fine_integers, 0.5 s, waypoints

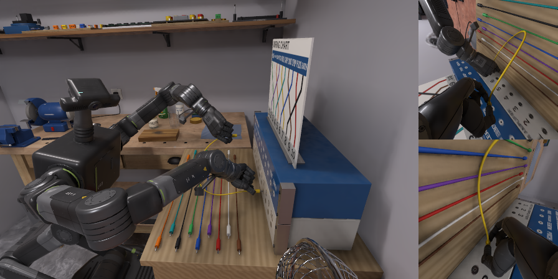R 701 -71 35, 81 -15 -57, -4 95 -31, 1, tips 18 35 106, 18 58 108, 6 45 62, -10 43 56, -22 42 50. L 622 85 176, 77 32 -56, -17 94 30, 1, tips 18 -35 106, 19 -57 108, 6 -45 62, -10 -43 55, -22 -42 50. Base. Camera 612 -694 513, -9 91 -41, 100 8 -4
70074,-7088,3540,-2214,21816,-3298,142,1753,3517,10558,1837,5774,10771,631,4542,6209,-997,4297,5557,-2201,4185,5035,62248,8494,17614,-223,21970,4403,124,1823,-3495,10630,1940,-5700,10785,626,-4538,6218,-986,-4265,5542,-2214,-4247,5045,0,0,0

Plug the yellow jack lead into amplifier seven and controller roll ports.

70473,-7055,3540,-2200,21865,-3243,0,1762,3940,10370,1936,5273,10473,633,4545,6201,-1015,4250,5490,-2141,4140,5064,62266,8591,17665,-223,21972,4403,0,1926,-4216,10314,1940,-5000,10485,629,-4444,6294,-1043,-4108,5678,-2180,-4248,5039,-5,-15,-4
